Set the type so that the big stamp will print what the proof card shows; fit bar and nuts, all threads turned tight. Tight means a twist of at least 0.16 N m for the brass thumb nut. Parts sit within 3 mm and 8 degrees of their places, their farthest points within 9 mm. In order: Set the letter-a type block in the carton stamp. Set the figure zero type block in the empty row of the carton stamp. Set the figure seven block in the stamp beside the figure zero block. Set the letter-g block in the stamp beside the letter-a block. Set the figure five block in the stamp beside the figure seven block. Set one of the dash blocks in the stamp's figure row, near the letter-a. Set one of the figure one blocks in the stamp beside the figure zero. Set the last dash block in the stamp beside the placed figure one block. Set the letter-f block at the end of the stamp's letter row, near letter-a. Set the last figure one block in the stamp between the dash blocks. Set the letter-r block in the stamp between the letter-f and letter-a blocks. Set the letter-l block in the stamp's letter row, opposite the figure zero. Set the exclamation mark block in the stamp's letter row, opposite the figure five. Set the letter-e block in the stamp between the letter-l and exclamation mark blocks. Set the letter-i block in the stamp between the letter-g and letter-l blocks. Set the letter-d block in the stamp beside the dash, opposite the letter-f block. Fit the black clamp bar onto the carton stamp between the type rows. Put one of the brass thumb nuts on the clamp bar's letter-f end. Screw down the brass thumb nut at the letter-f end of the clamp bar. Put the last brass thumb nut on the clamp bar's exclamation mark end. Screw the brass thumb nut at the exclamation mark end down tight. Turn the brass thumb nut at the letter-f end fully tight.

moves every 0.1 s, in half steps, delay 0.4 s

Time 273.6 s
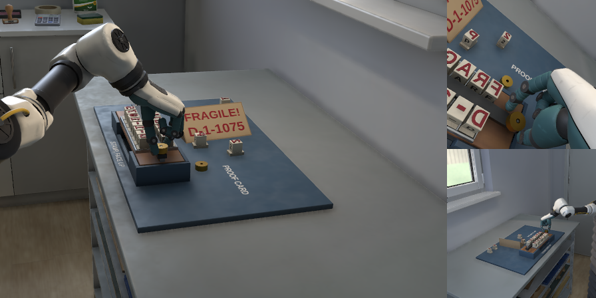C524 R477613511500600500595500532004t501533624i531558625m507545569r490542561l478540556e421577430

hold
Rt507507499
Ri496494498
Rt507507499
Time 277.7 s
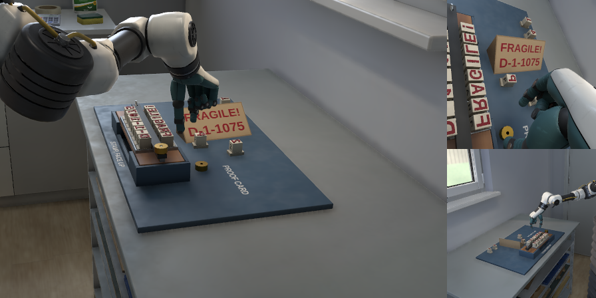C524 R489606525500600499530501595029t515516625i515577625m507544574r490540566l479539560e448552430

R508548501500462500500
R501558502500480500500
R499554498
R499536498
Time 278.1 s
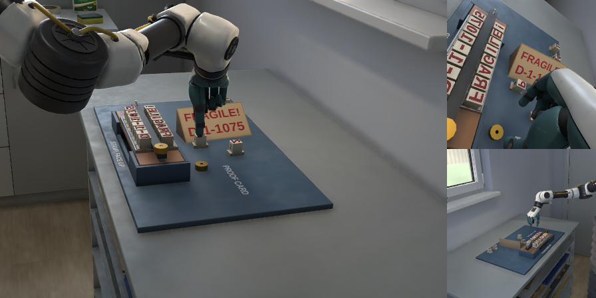C524 R494607524500600500486500599029t515516625i515577625m507544574r490540566l479539560e451555438

R499516498
hold
hold
hold
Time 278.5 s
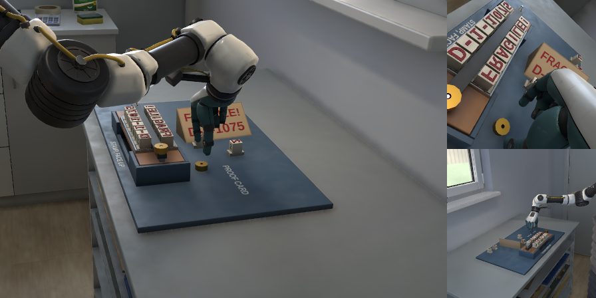C524 R496618524499600500468500595029t515516625i515577625m507544574r490540566l479539560e448564448

hold
hold
R498496497
hold
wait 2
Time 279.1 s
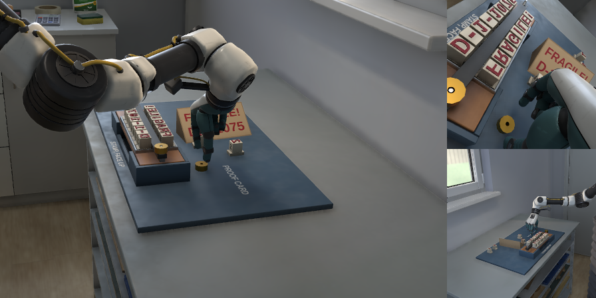C524 R496620524500600500468500595029t515516625i515577625m507544574r490540566l479539560e448565449

R497512502t501506500i500495500
R498526504
R498534504499500498500t500506500i500495500
R497532502t500505500i500495500
R497520500t500505500i500495500
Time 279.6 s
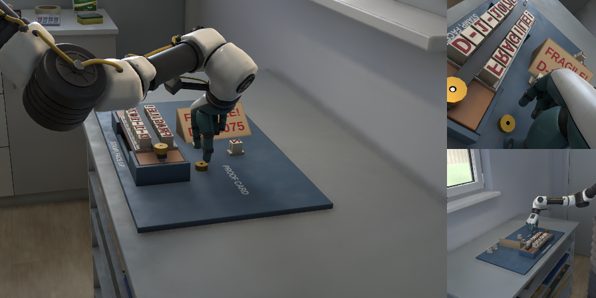C524 R496620524500600500468500595029t515516625i515577625m507544574r490540566l479539560e448565449

R497506500t500505500i500495500
Rt500505500i500495500
Rt500506500i500495500
Rt500503500i500495500
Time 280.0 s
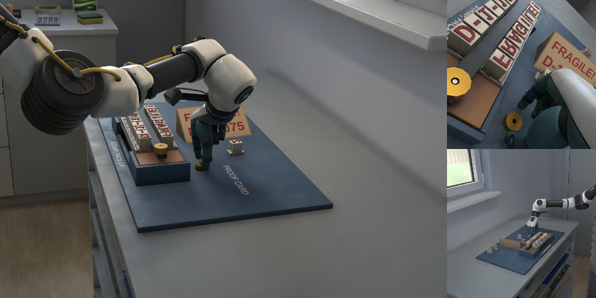C524 R496626524500600499468501595020t515523625i515571625m507544574r490540566l479539560e446568452

Rt500504499i500496499
Rt500508497i501492497m500499498r500500498l500500498
Rt501512496i502489496m500500497r500500497l501500497
hold
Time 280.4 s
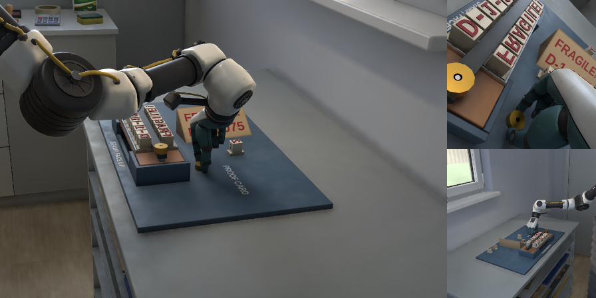C524 R496628524500600500468501595012t515528625i515566626m507544574r490540566l479539560e445569452

Rt500512497i501489497m500500497r500500497l501501497
Rt500511497i501489497m500500497r500500497
Rm500500497l500500498
Rm500500497r500500497l500500498
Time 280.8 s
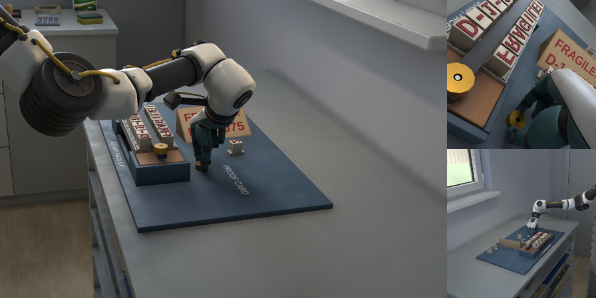C524 R496628524500600499468501595010t516529624i515565625m507544572r490540564l479539558e445569452

R498488501
R498474501m500500497r500501497l500501498
R497450500502500499500
R496428498m500500497l500501498
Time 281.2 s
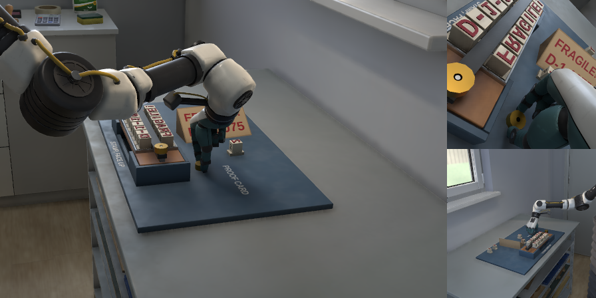C524 R496628524500600499468501595010t515530624i515565625m507544569r490540561l479540555e445569452

R497412500m500501498r499501499
R497408500
R497420500
R497440500m500500499r500501499l500501499
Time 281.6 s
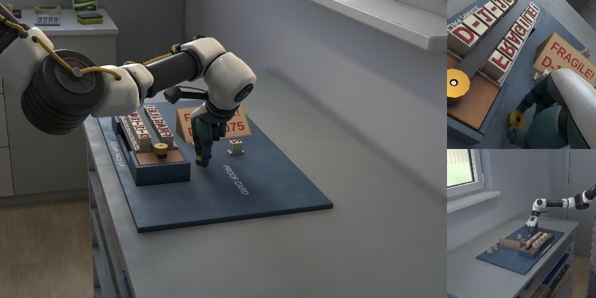C524 R496622524501600500468500595010t515530624i515565625m507544565r491541558l479540553e448565448

R498462501
hold
hold
hold
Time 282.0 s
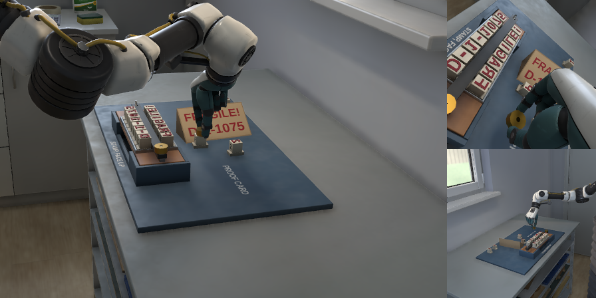C524 R496606524501600500468500595010t515530624i515565625m507545563r490542557l478541551e452556443

hold
hold
B501502498
B503507493
R496496501 B505514486
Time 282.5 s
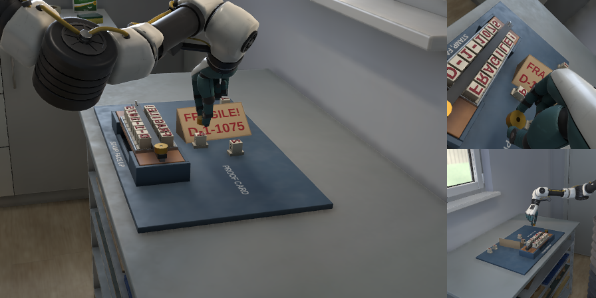C524 R496603524501600500468500595010t515530624i515565625m507545562r490542556l478542551e453554443

R492494503500500500500 B508522479
R494494505 B512530472
B515537464
B518543458
B520549452
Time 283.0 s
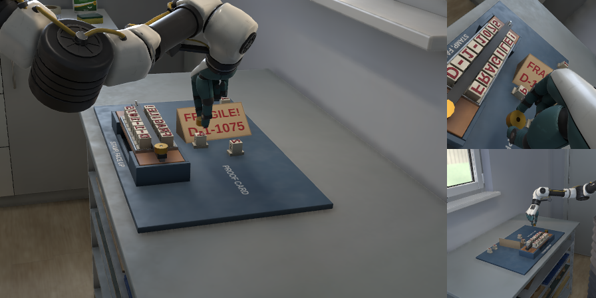C524 R495603523500600500471500596010t515530624i515565625m507545562r490542556l478542551e448554443

B522553448
B525557444
R498498501 B527561440
B528564437
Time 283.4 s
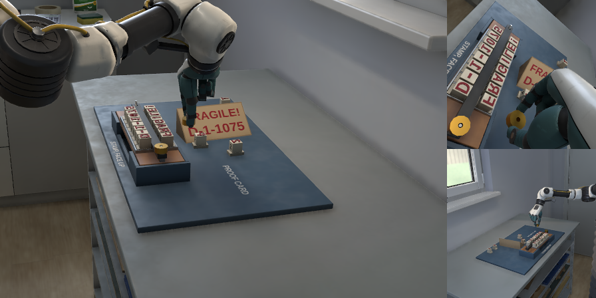C524 R488602521501600500480500598010t515530624i515565625m507545562r490542556l478542551e435554446

B528565436
B529566434
B529566434
B528565436
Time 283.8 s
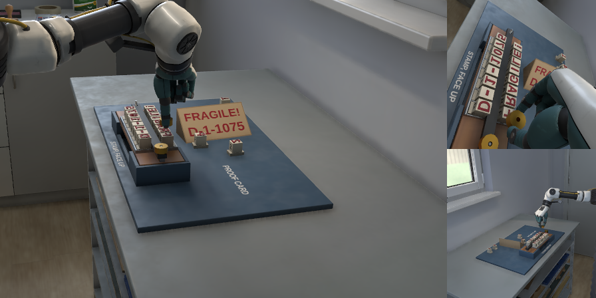C524 R476603519501600501496499600010t515530624i515565625m507545562r490542556l478542551e412554453

B528565437
B527562439
B525558443
B523553447
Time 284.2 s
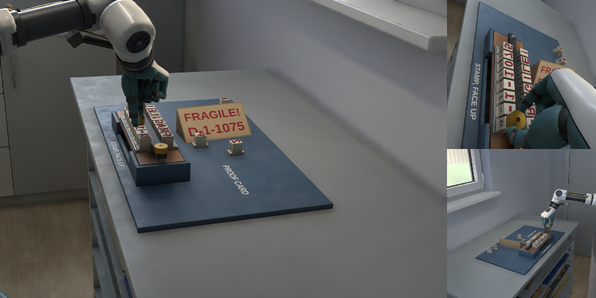C524 R463602519501600500515500599010t515530624i515565625m507545562r490542556l478542551e388554467

B520548452
B518542458
B515536465
B512530470
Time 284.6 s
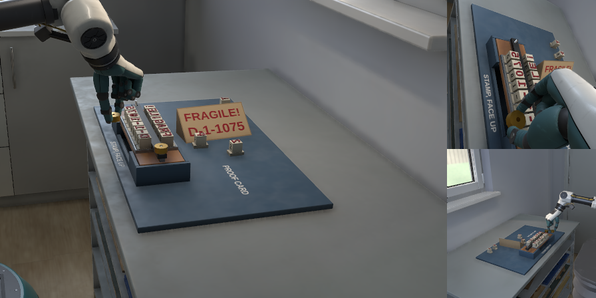C524 R450602522501600500533500594010t515530624i515565625m507545562r490542556l478542551e367554484

B508523478
Rt499511497r500501500 B506515486
B503507493
hold
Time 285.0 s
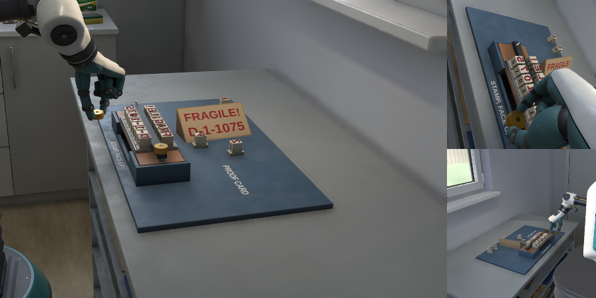C524 R443603525501600500545500589010t515530624i515565625m507545562r490542556l478542551e355554498

hold
hold
hold
hold
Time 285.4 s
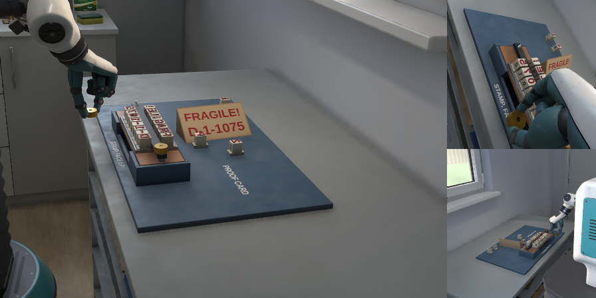C524 R440603526500600500549500587010t514530624i515565625m507545562r490543556l478542551e350554503

hold
hold
hold
R504498515500504500500
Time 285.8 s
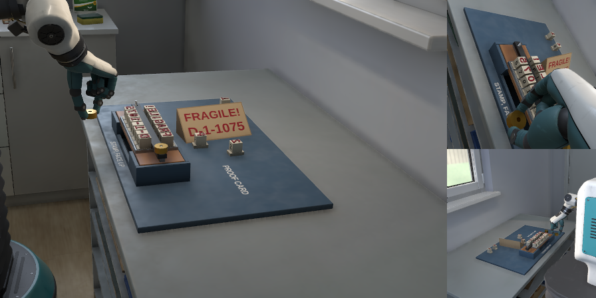C524 R439603526500600500549500587010t514530624i515565625m507545562r490543556l478542551e350554503

R509498534500508500500
R516498559500516500500
R522498577500522500500
R527500593500526500500
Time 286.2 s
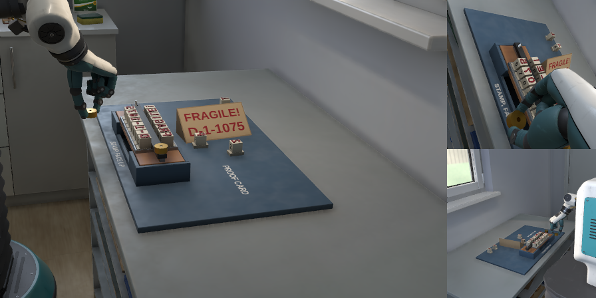C524 R439603526500600500549500587010t514530624i515565625m507545562r490543556l478542551e350555504

R531500600500528500500
R530502603500528500500
R530502603500528500500
R530502603500528500500
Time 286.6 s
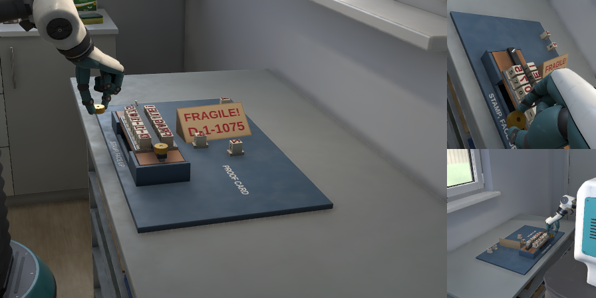C524 R442603535500600500557500582010t514530624i515565625m507545562r490543556l478542551e352562509

R528502597497528500500t502511497
R523506581497524500500
R517508563499518498500
R510512535500510500500
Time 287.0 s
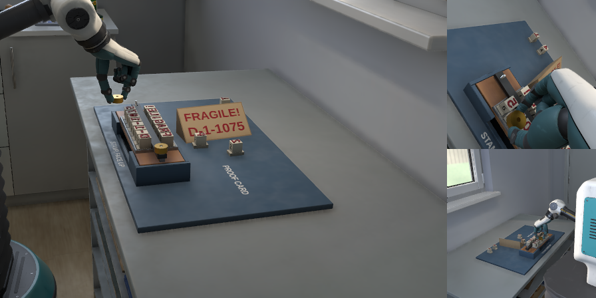C524 R449604555500600501572500570010t514530624i515565625m507545562r490543556l478542551e357578530

R504514518
R501510504499502498500
hold
hold
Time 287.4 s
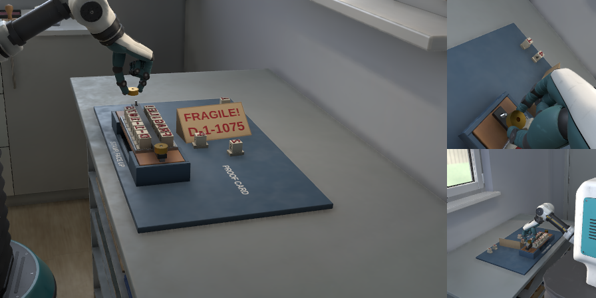C524 R455606572500600500583500556010t515530624i515565625m507545562r490543556l478542551e362586556

R497496502
hold
hold
hold
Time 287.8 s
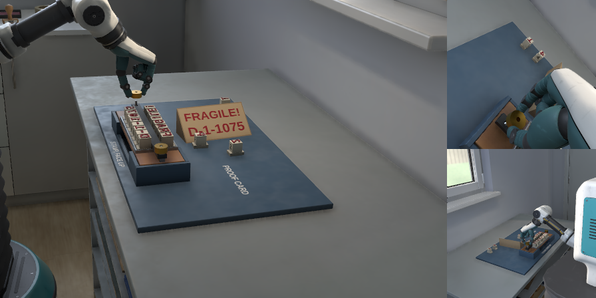C524 R456608573500600500583500555010t515530624i515565625m507545562r490543556l478542551e362587557

R497500502
R495502504
R495506504
R497506502
R498508501
R498510501
R498510501
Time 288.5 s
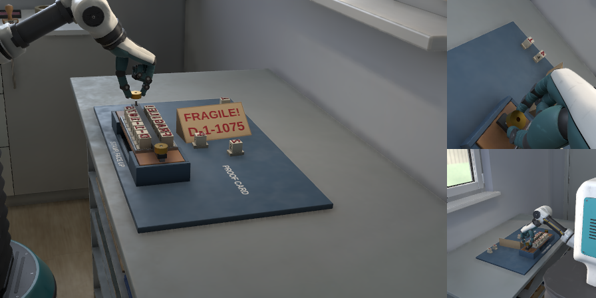C524 R455609574500600500583500555010t515530624i515565625m507545562r490543556l478542551e362587557

R498510501501500502500t500511497i502488497
R497506502
hold
R497498502
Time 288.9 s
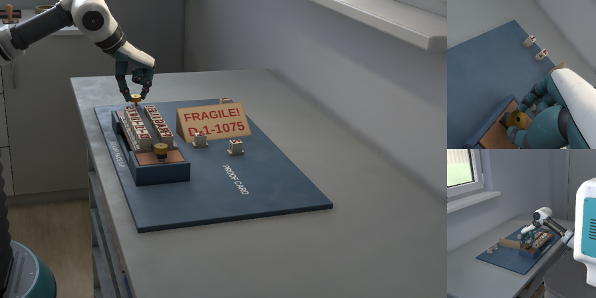C524 R455611574500600500583500555010t515530624i515565625m507545562r490543556l478542551e361587557

hold
hold
R497496502
hold
hold
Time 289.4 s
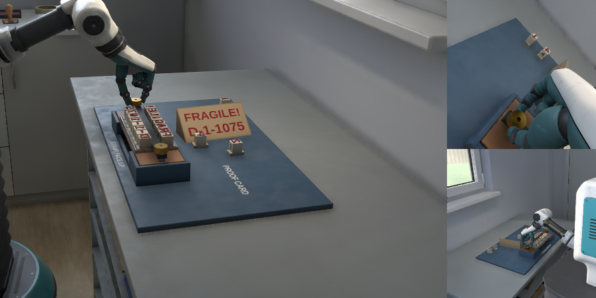C524 R455613574500600500583500555010t515530624i515565625m507545562r490543556l478542551e361587557

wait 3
Rt501504499i501496499m500500501r500500501l500500501
Rt500496500i500504500m500500502r500499502
Rt498495500i501505500m500500503r500499502l500499502
Rt493498500i506502500r500499502l501499502
Rt488502500i512498500m500500502r500500502
Rt486507500i514494500m500499502r500500502l501500502
Rt490508500i509493500
Rt498509500i502492499m500500502r500500501
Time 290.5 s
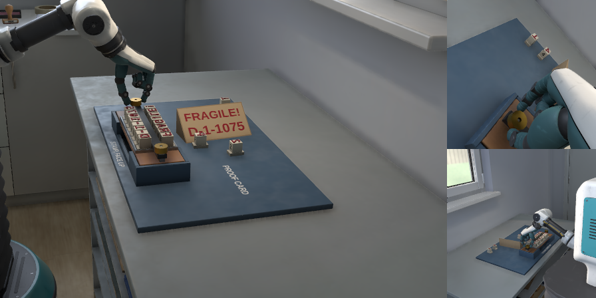C524 R455613574499600500583500555016t513526624i516569625m507545565r490542558l478541552e360587557

Rt505510499i496490498r500500501
Rt509510499i494490498
Rt509506500i496494499l500500501
Ri496495498r500500501
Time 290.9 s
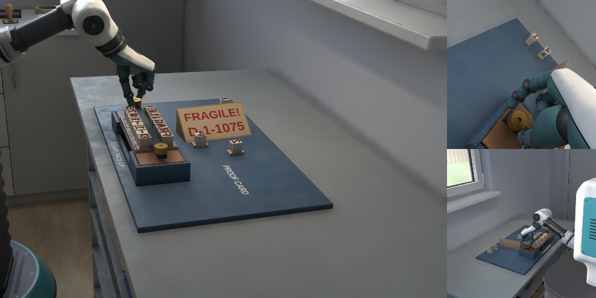C524 R455613574499600500583500555006t498532624i531562625m507544567r490542560l479541554e360587557

Rt510505499i496495498m500500501
Rt510505498i495495497
Rt511506498i494495498
Rt511507497i494494497
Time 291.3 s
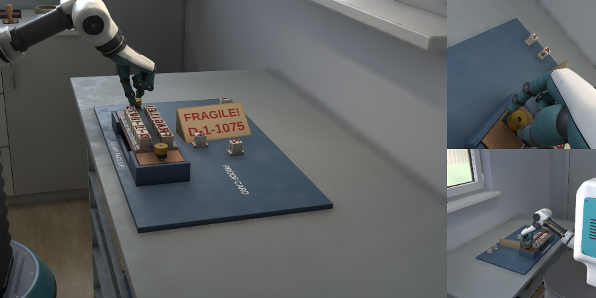C524 R455613574500600500583500555001t501536625i527559625m507544568r490542561l479541555e360587557

Rt511508497i495493497
Rt510509497i496492497
Ri497491498
Rt503499500i497502500
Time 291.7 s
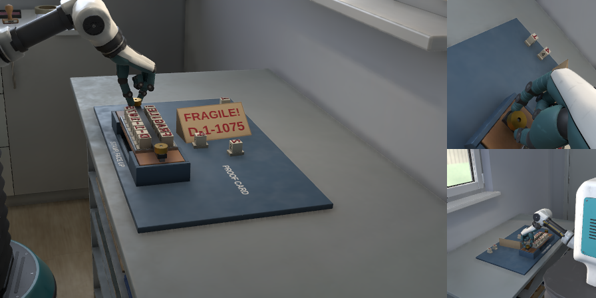C524 R455613574499600501583500555007t507531624i521563626m507544569r490542562l478541556e361587557

Rt502496500i499504500
Rt501496500i500505500
Rt496497500i504503500
Rt490501500i510499500
